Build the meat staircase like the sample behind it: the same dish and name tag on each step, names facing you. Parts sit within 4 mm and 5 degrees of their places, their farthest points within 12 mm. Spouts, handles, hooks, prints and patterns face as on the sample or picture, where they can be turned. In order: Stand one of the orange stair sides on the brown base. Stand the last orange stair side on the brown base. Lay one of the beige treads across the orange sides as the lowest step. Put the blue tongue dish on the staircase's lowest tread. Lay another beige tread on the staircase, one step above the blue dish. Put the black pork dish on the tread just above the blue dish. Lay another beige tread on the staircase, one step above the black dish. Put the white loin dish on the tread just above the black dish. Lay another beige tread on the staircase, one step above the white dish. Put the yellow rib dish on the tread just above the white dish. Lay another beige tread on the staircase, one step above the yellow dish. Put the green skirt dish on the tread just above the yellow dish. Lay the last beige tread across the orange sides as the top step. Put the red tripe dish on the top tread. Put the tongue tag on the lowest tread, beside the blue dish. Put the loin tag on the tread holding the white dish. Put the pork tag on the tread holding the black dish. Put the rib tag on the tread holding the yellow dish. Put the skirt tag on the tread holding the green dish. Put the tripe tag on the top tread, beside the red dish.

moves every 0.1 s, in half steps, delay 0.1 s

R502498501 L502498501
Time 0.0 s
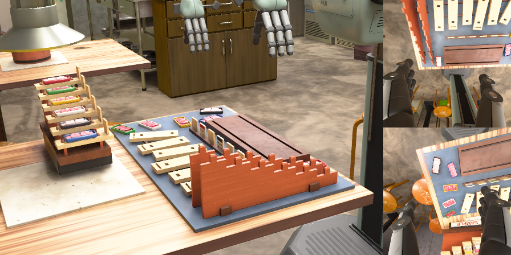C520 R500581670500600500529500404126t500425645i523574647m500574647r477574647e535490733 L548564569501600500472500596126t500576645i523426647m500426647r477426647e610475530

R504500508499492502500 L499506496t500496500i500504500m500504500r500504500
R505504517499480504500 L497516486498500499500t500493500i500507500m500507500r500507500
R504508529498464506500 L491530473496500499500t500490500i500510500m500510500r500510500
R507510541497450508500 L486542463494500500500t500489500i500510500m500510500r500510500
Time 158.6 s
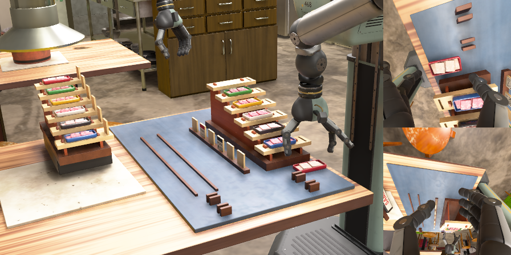C520 R484593693515597479580500560047t500467645i523531647m500532647r477532646e527514758 L574634564500600500400500493095t500554645i523396628m500441646r477396628e603526507

Re497496496 L504524500500502500500e509536496
R503498499 L505530498
L504530497
L501526498
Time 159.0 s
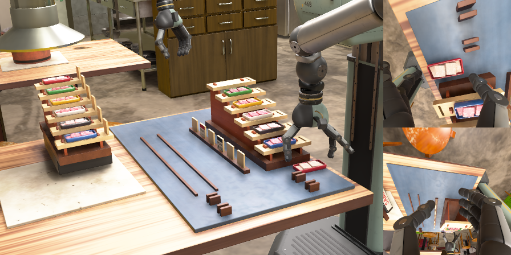C520 R484593693515597479580500560047t500467645i523531647m500532647r477532646e527514758 L575640564500600500400500494095t500554645i523396628m500441646r477396628e604533507

L502520501502500501500
L502512501
hold
hold
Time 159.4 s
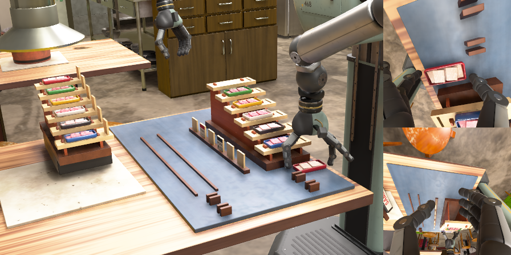C520 R484593693515597479580500560047t500467645i523531647m500532647r477532646e527514758 L575643564500600501400500494095t500554645i523396628m500441646r477396628e604535507

L502500501
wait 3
Lt500497500m500512501
hold
Lm500511500
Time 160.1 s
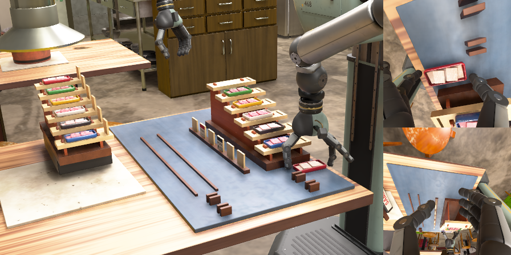C520 R484593693515597479580500560047t500467645i523531647m500532647r477532646e527514758 L575644564500600501400500494093t500554645i523396628m500443647r477396628e604535507

Lm500509499
Lt500494499m500511499
Lt500492499m500513500
Lt500489498m500515499
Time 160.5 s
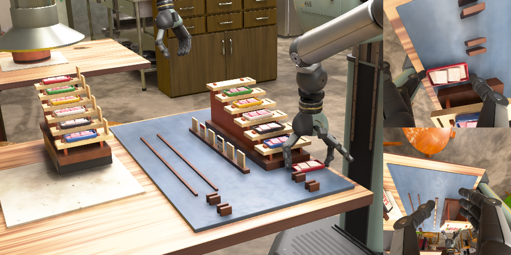C520 R484593693515597479580500560047t500467645i523531647m500532647r477532646e527514758 L575644564500600501400500494084t500554645i523396628m500452646r477396628e604535507

Lt500487498
Lt500485499
Lt500484500
hold
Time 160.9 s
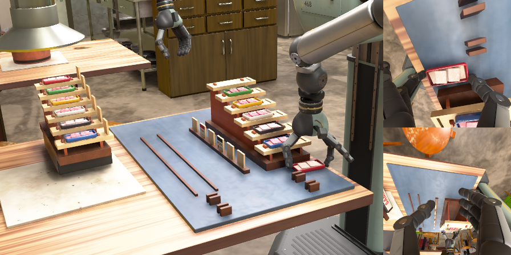C520 R484593693515597479580500560047t500467645i523531647m500532647r477532646e527514758 L575644564500600501400500494082t500551643i523396628m500451646r477396628e604535507

hold
L503480499
L501460503
L495440511
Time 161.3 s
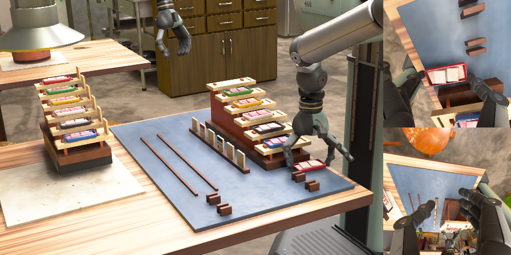C520 R483593693515597479580500560047t500467645i523531647m500532647r477532646e527514758 L575642564500600501400500494082t500549644i523396628m500450646r477396628e604534507

L489424521
L480418539e456444520
L472418555e433438536
L464428567
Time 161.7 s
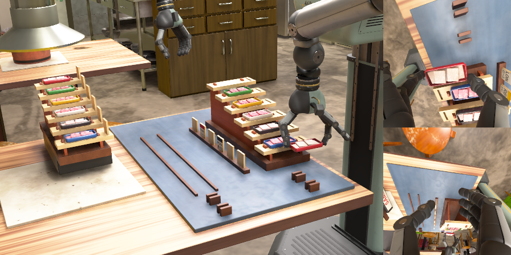C520 R484593693515597479580500560047t500467645i523531647m500532647r477532646e527514758 L572627569500600501400500494082t500549644i523396628m500449646r477396628e600525508

L460436574
L458444580500498500500e419440567
L457450581e423432578
L456456583e432448578
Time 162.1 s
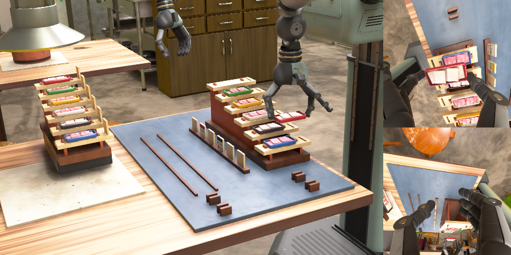C520 R483593693515597479580500560047t500467645i523531647m500532647r477532646e527514758 L563613584500600500400500493082t500549644i523396628m500449646r477396628e583512520

L455462585e437468576
L454468587e442480576
L454470587502498501500e447482579
L453472588
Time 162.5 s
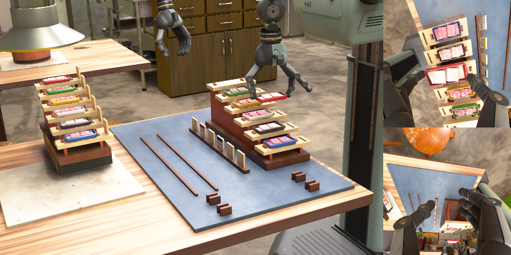C520 R483593693515597479580500560047t500467645i523531647m500532647r477532646e527514758 L552604605500600500400500493082t500549644i523396628m500449646r477396628e566502542

L453474588
L452480590500498500500
L452482590
L452486590
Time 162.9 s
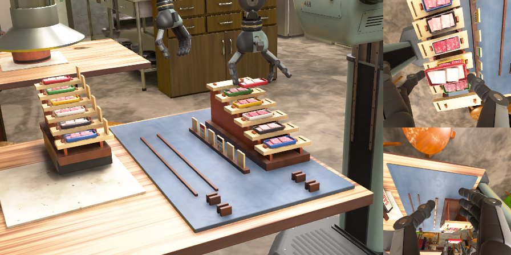C520 R483593693515597479580500560047t500467645i523531647m500532647r477532646e527514758 L542600622500600500400500491082t500549644i523396628m500449646r477396628e559501556

L453490588
L456496583
L460502574e485504582
L472512551
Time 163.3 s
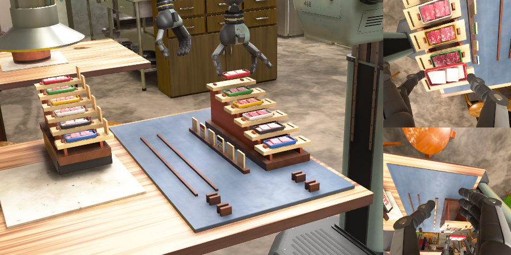C520 R483593693515597479580500560047t500467645i523531647m500532647r477532646e527514758 L531598641501600500400501491082t500549644i523396628m500449646r477396628e552501575

L485518530
L495512511
hold
hold
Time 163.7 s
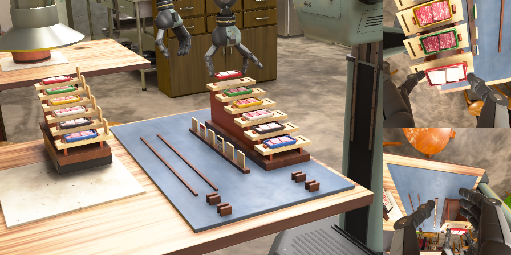C520 R483593693515597479580500560047t500467645i523531647m500532647r477532646e527514758 L526601649500600500400500491082t500549644i523396628m500449646r477396628e551503584

hold
L504498500500498500500
hold
L503500499
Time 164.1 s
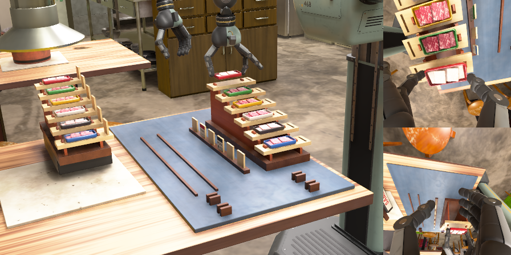C520 R484593693515597479580500560047t500467645i523531647m500532647r477532646e527514758 L526601649500600500400500490082t500549644i523396628m500449646r477396628e551503584

L504504497499498502500
L505506498499496502500
L507508499498496499500
L505508498498496499500
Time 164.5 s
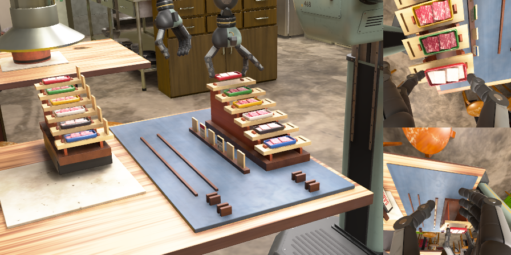C520 R483593693515597479580500560047t500467645i523531647m500532647r477532646e527514758 L527602649500600499401500489082t500549644i523396628m500449646r477396628e551504584

L503508499
L503510499
L503510499
L503508499
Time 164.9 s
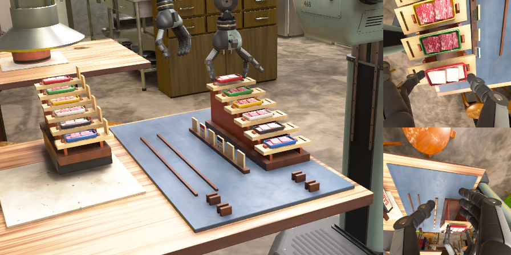C520 R483593693515597479580500560047t500467645i523531647m500532647r477532646e527514758 L527605649500600498401500487082t500549644i523396628m500449646r477396628e550505585

L503504499
hold
hold
hold
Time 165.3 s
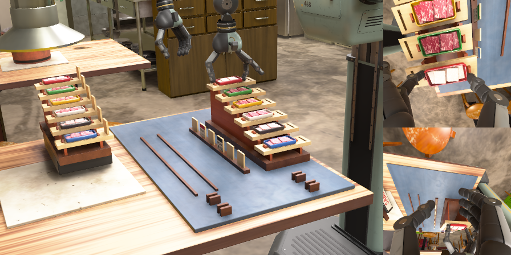C520 R483593693515597479580500560047t500467645i523531647m500532647r477532646e527514758 L527606649500600499401500487082t500549644i523396628m500449646r477396628e550506585

hold
hold
L504498497
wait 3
Lt500506500m500492500
Lt500509500m500490499
Lt500511499m500489498
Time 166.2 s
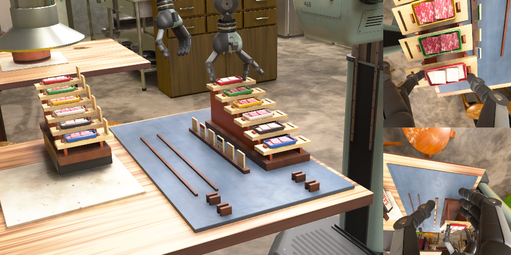C520 R483593693515597479580500560047t500467645i523531647m500532647r477532646e527514758 L527606649500600499401500487083t500550644i523396628m500448646r477396628e550506585

Lt500506500m500495499
Lt500500501m500501500
Lt500497501m500504501
hold
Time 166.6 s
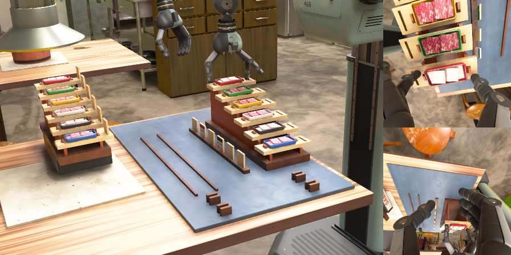C520 R483593693515597479580500560047t500467645i523531647m500532647r477532646e527514758 L527606649500600499401500487100t500558644i523396628m500440645r477396628e550506585

Lm500503501
hold
Lt500499500
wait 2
L503492499
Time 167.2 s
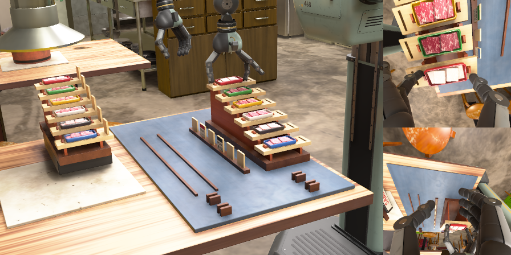C520 R483593693515597479580500560047t500467645i523531647m500532647r477532646e527514758 L527606649500600499401500487093t500555645i523396628m500444646r477396628e550506585

L503482499
L503470499
L503460499
L504462497e510472503
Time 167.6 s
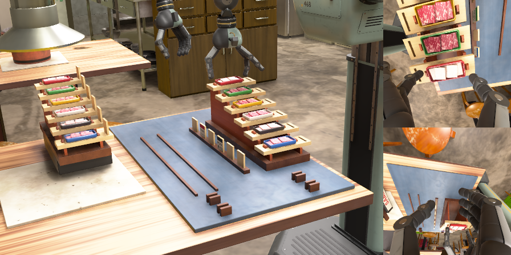C520 R483593693515597479580500560047t500467645i523531647m500532647r477532646e527514758 L527602649500600499401500487092t500554645i523396628m500444646r477396628e550504585

L504470497e512470504
L503482499
hold
hold
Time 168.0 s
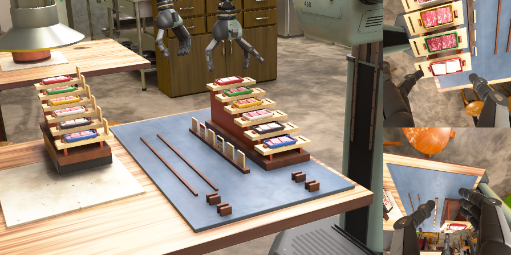C520 R484593693515597479580500560047t500467645i523531647m500532647r477532646e527514758 L527596649500600499401500487092t500554645i523396628m500444646r477396628e552499585

hold
L494488490502498501500t500498501i500533519m500504501r500533519
L481478479504496500500t500495501i500537519m500508501r500537519
L458484459506492496500t500492500i500535514m500511500r500535514
L434498440510488494500t500491500i500521505m500511500r500521505
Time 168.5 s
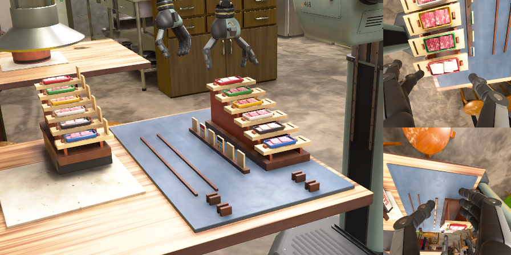C520 R484593693515597479580501560047t500467645i523531647m500532647r477532646e527514758 L525594647500600500401500485088t500553645i523419642m500447647r477419642e553498582

L421512431513486493500t500492500i500514501m500511500r500514501
L418518427513484493500t500496500i500512500m500511500r500512500
L419522426513484496500t500501500i500512500m500511500r500512500
L420522428513484496500i500511500m500512500r500511500
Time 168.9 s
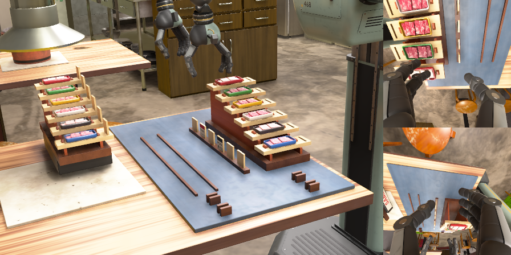C520 R483593693515597479580500560047t500467645i523531647m500532647r477532646e527514758 L509596633505599509403507476066t500544645i523442647m500460647r477442647e552503573

L421524429513486496500t500499500i500511500m500512500r500511500
L430522438511486496500t500496500i500512500m500512500r500512500
L445520450508488497500t500493500i500512500m500512500r500512500
L463512466506492501500t500492500i500512500m500508500r500512500
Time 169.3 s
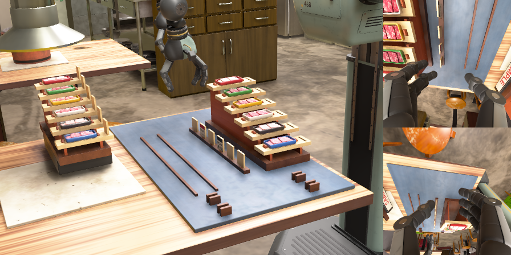C520 R483593693515597479580501560047t500467645i523531647m500532647r477532646e527514758 L491601619508598519407514466053t500545645i523456647m500474647r477456646e551510570

L482504482t500491500i500512500m500506500r500512500
L497500492t500489500i500512500m500505500r500512500
L504498500500500500500t500488500i500512500r500512500
L504498500t500488500i500512500r500512500
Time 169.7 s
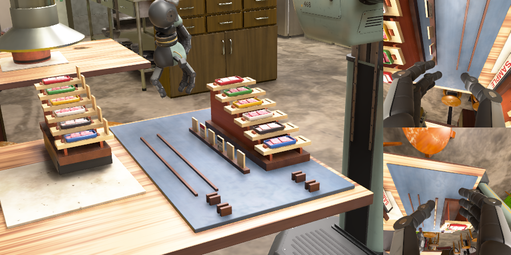C520 R484593693515597479580501560047t500467645i523531647m500532647r477532646e527514758 L486603614507597522408515463033t500534645i523471647m500483647r477471647e550513571

Lt500488500i500512500r500512500
Lt500488500i500505500r500505500
Lt500494500i500505500r500505500
Li500501500r500501500
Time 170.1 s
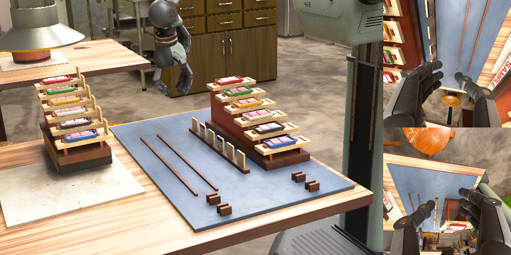C520 R483593693515597479580500560047t500467645i523531647m500532647r477532646e527514758 L486603614507597522408515463020t500523645i523482647m500485647r477482647e550513571

Lt500496498i500504499m500502499r500504499 B499499500
Lt500498500i500501500m500500499r500501500 B493494500
Lt500497500m500499500 B481485500
Lt500499500m500499500 B469476500
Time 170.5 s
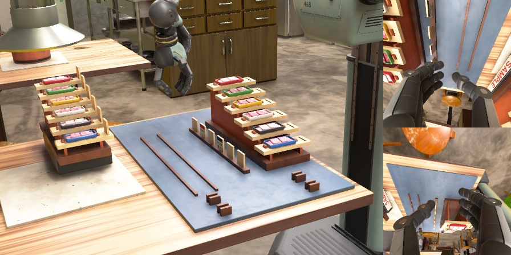C520 R484593694515597479580500560047t500467645i523531647m500532647r477532646e528514759 L486603615507597522408515463015t500518645i523485646m500486646r477485646e550513572

B462470499
B462470499
B468475499
B480484500
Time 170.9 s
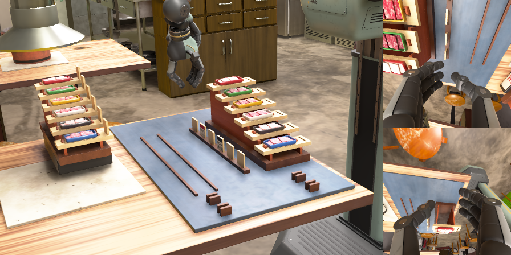C520 R494593712515597479580501559047t500467645i523531647m500532647r477532646e537514776 L496602633507597521408515463014t500517645i523484647m500485646r477484647e559513588

B493494500
hold
hold
hold
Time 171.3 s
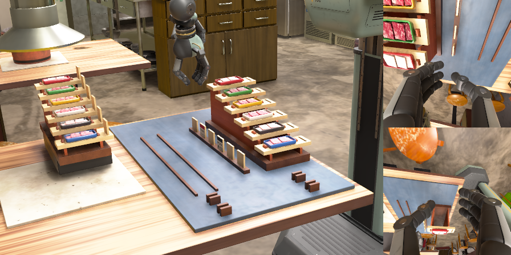C520 R496593717515597479580500559047t500467645i523531647m500532647r477532646e539513781 L498603638507597522408515463014t500517645i523484647m500485646r477484647e562513595

hold
hold
hold
hold
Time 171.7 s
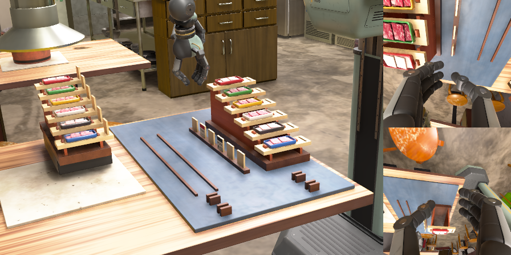C520 R496593717515597479580501559047t500467645i523531647m500532647r477532646e540514782 L499603638507597522408515464014t500517645i523484647m500485646r477484647e562513594

hold
hold
L505514498
L505534498
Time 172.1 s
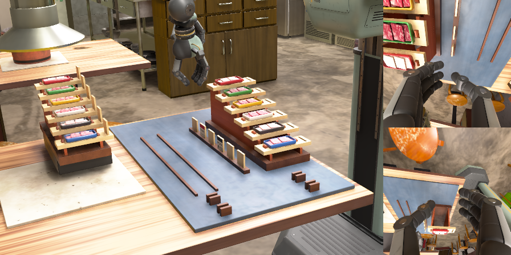C520 R496593717515597479580500559047t500467645i523531647m500532647r477532646e540514782 L498603638507597522408515463014t500517645i523484647m500485646r477484647e562514594

L506550496
L504556496
L505566494
L504572496500500500500
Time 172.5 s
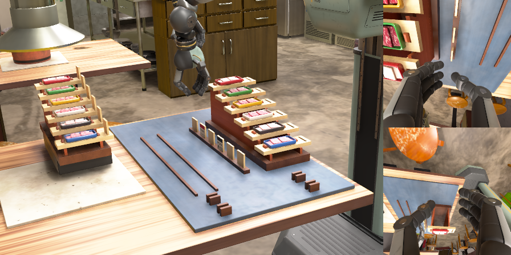C520 R496593717515597479580500559047t500467645i523531647m500532647r477532646e540514782 L499613637508597522408515463014t500517645i523484647m500485646r477484647e561519594

L505568498
L503560499
L503550499
L503542499
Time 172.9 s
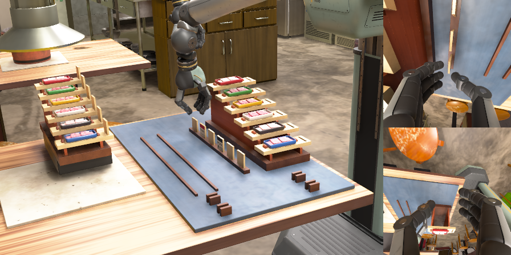C520 R496593717515597479580500559047t500467645i523531647m500532647r477532646e540514782 L499628637508597522408516464014t500517645i523484647m500485646r477484647e560529596

L503534499
L503526499
L504514500
hold
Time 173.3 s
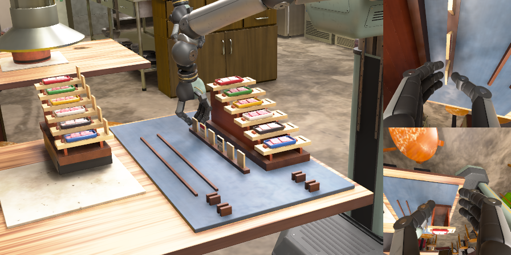C520 R496593717515597479580500559047t500467645i523531647m500532647r477532646e540514782 L499636637508597522408516464014t500517645i523484647m500485646r477484647e559534598

hold
hold
Lt500492500m500509499
hold
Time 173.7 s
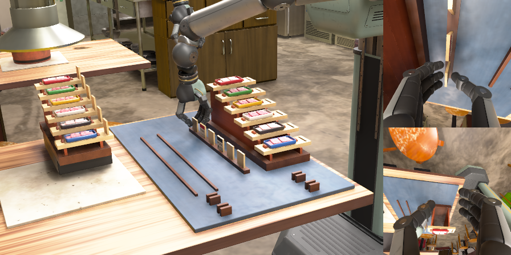C520 R496593717515597479580500559047t500467645i523531647m500532647r477532646e540514782 L499637637508597522408515464014t500517645i523484647m500485646r477484647e560535597

hold
Lt500497500
Lt500496500m500504499
Lt500495499m500506498
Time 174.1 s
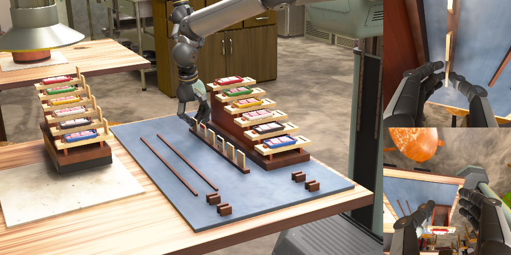C520 R496593717515597479580500559047t500467645i523531647m500532647r477532646e540514782 L499637637508597522408515464002t500511645i523484647m500492646r477484647e560535597

Lt500494499m500508497
Lt500493498m500510496
Lm500512495
Lt500493497m500513495
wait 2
Rt500503500i500496500m500496500r500497500 L503480499
